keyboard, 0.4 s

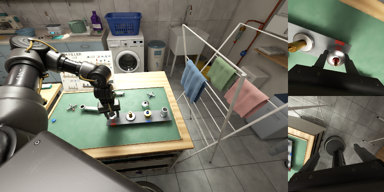R 394 323 57, 0 100 0, 64 0 -77, 110. L -187 571 380, 0 100 0, -98 0 -22, 50. Base. Camera 648, 0 72 69, 100 0 0

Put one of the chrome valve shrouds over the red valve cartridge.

L> z10
